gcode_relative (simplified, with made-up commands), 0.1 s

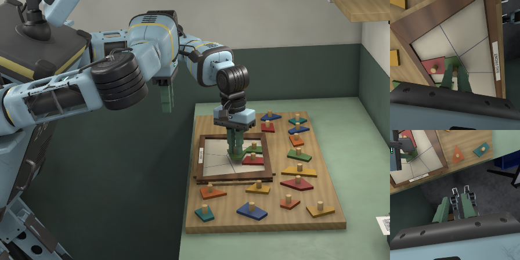R 424 21 255, 0 0 -100, 0 -100 0, 30. L 579 180 65, 1 -1 -100, -88 47 -1, 13. Base. Camera 720 -1514 799, -14 92 -37, 99 13 -6

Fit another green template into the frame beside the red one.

T2 G91 G1 X-0.5 Y0.0 Z-0.5 A0.0 B0.0 C0.0 S6.4
